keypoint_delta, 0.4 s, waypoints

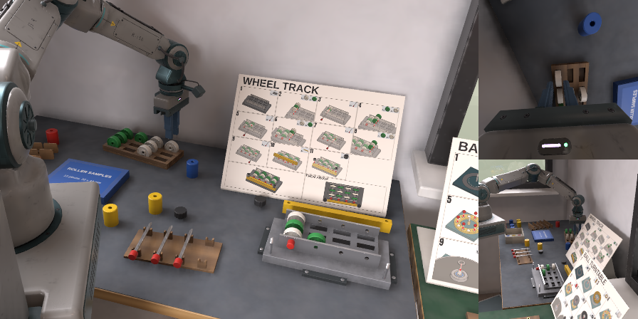R -151 572 1133, 0 100 0, -40 0 -92, 20. Base. Camera 648, 3 50 87, 100 -7 0

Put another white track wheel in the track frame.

R499524500 B500500500
